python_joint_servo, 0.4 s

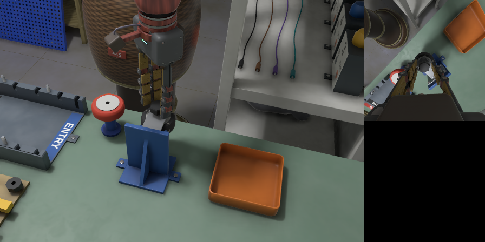R joints -29 21 19 103 0 37 -114, 507 266 144, 0 0 -100, 60 80 0, 44. Torso joints 258. Camera 1018 484 646, -67 -22 -71, -34 94 4
arm.servo_j([-0.509, 0.359, 0.332, 1.790, -0.002, 0.653, -1.994])
arm.gripper.move(0.044)
torso.move(0.258)

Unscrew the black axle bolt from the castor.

arm.servo_j([-0.510, 0.353, 0.343, 1.784, -0.004, 0.653, -1.074])
